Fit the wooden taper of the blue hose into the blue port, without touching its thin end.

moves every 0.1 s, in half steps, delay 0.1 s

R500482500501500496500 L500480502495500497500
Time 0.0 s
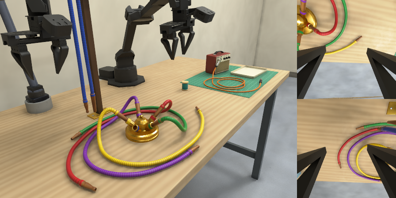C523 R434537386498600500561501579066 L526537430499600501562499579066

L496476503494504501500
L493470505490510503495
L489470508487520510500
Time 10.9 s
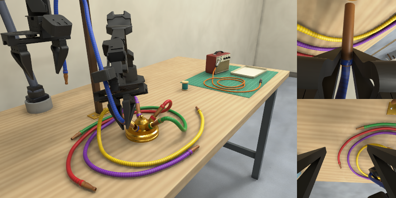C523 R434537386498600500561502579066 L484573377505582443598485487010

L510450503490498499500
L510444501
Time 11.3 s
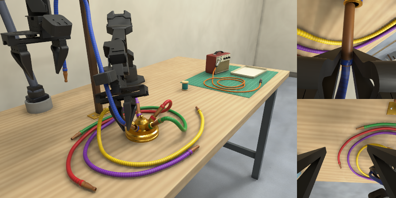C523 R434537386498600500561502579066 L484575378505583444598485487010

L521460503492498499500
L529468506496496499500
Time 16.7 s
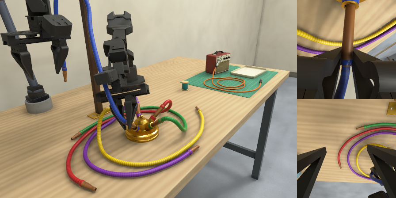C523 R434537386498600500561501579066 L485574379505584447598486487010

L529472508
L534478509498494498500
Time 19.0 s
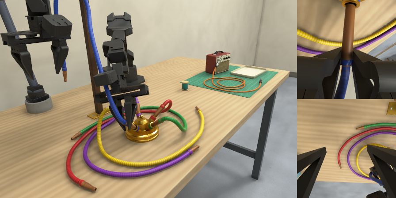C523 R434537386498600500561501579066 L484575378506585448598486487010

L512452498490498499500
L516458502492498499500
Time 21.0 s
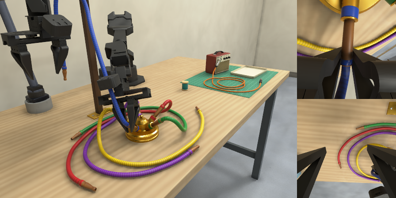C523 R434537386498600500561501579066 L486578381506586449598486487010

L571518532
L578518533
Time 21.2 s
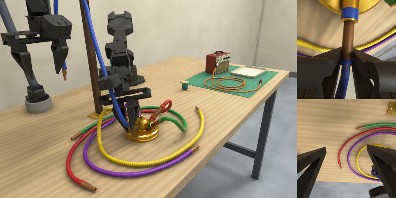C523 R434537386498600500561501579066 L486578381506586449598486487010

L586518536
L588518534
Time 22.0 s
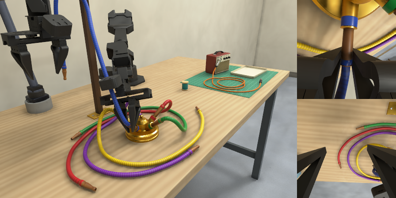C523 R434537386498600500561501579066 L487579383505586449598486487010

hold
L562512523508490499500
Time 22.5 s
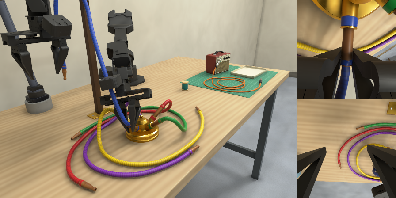C523 R434537386498600500561501579066 L487579383505586448598486487010

L494470485498500498500
L487464482494502499500
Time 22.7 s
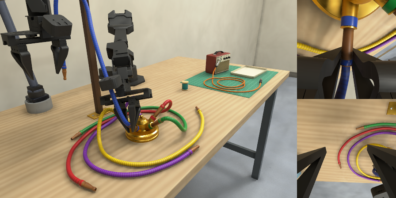C523 R434537386498600500561501579066 L486579383505586450598486487010

L485460480
hold
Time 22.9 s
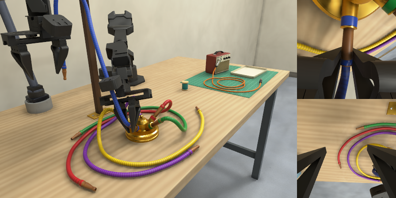C523 R434537386498600500561501579066 L486579383506587451598486487010

L485460480488504498500
hold
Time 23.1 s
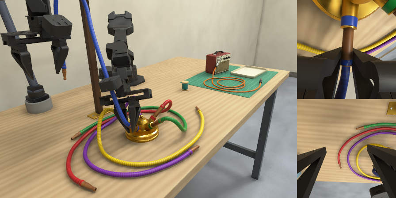C523 R434537386498600500561501579066 L486579383506587452598486487010

hold
L492452485488502500517
L498444488488500500526
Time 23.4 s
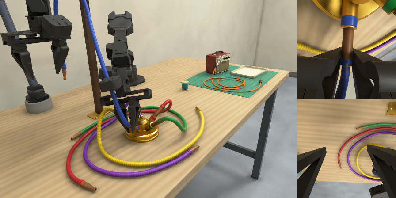C523 R434537386498600500561501579066 L486579382506587452598486487010

hold
L503444492
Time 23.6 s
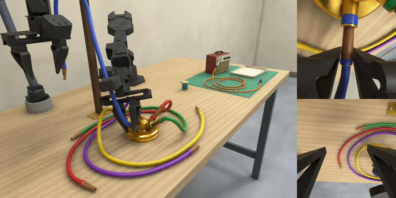C523 R434537386498600500561501579066 L486579382505587451598486487021

hold
L503442493
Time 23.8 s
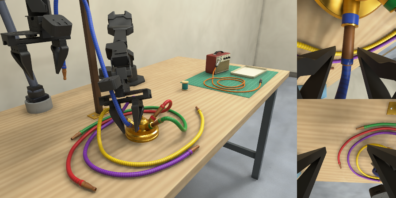C523 R434537386498600500561501579066 L486579382505587451598486487036

L507434503492498499500
L509424519
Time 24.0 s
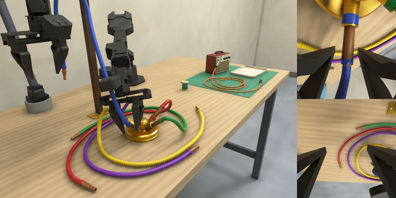C523 R434537386498600500561501579066 L486579382505587451598486487036

L518408540
L527400561
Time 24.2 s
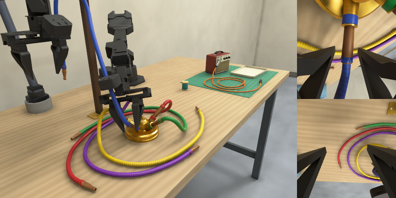C523 R434537386498600500561501579066 L486578383505587451598487487036

L539404575
L548420582
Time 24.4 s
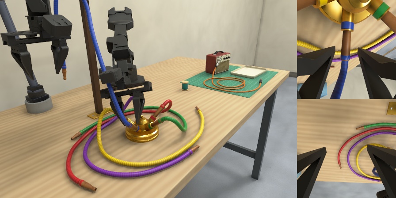C523 R434537386498600500561501579066 L487574388505588452598487487036

L547440576
L543456562
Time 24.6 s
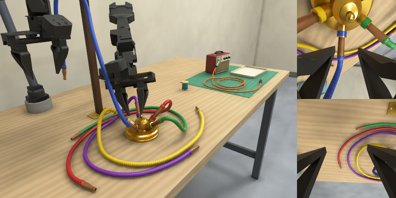C523 R434537386498600500561501579066 L490570394505587451598486487036

L528462540
hold
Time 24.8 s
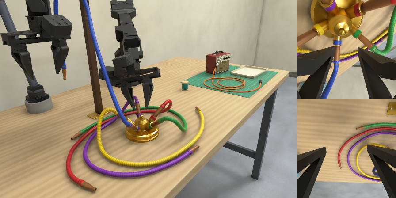C523 R434537386498600500561501579066 L494569400506587451598486487036

hold
hold
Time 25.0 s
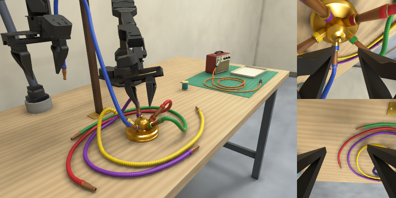C523 R434537386498600500561501579066 L496569403506587451598487488036

hold
hold
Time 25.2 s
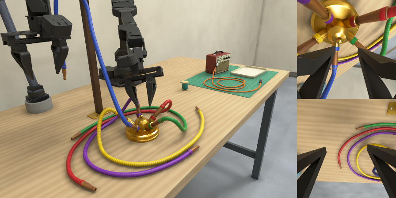C523 R434537386498600500561501579066 L496569403506587452598487488036

hold
hold
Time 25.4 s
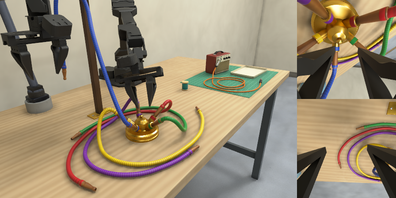C523 R434537386498600500561501579066 L496569403505587452598487488036

hold
hold
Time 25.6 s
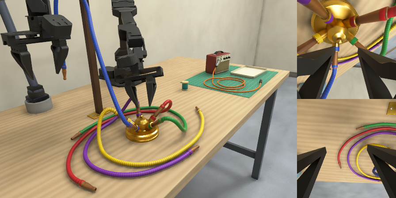C523 R434537386498600500561501579066 L496569403505587452598487488036

hold
hold
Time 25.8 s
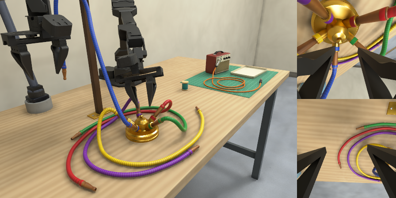C523 R434537386498600500561501579066 L496569403505587452598487488036

done
